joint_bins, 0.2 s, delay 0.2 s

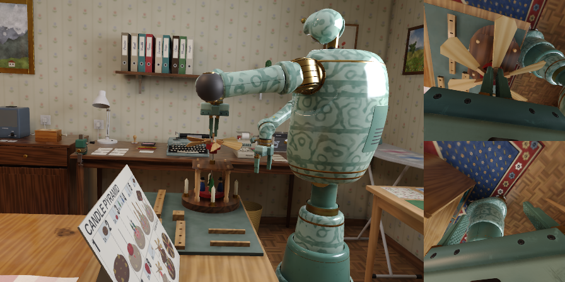R joints 75 36 -114 101 -132 71 -126, 370 -173 85, 0 1 -100, 0 -100 -1, 110. L joints 74 58 -73 121 121 -116 52, 369 249 297, 1 -1 -100, -74 -67 0, 7. Torso joints 453. Base. Camera -485 1351 483, 61 -78 -15, -78 -62 5

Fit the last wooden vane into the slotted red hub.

128 128 128 128 128 128 128 255 126 128 128 128 125 130 127 0 128 128 128 128
